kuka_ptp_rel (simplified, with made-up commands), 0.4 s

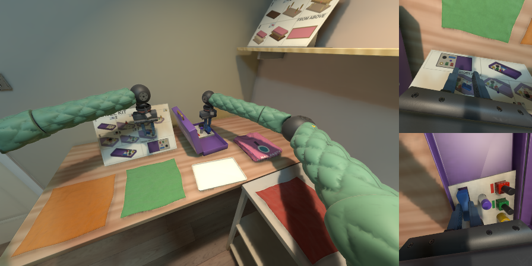R joints 83 31 -81 72 82 -93 24, 965 -195 65, 0 0 -100, -28 96 1, 16. L joints 90 42 -84 101 90 -96 70, 796 164 152, 0 0 -100, -18 98 0, 32. Torso joints 543. Base. Camera 154 -13 543, 83 -13 -54, -15 -99 0

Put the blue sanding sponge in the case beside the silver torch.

R: PTP_REL {A1 -0.54, A2 -0.09, A3 -0.03, A4 -0.23, A5 -0.35, A6 0.46, A7 -0.15}
R: GRIP(15.1)
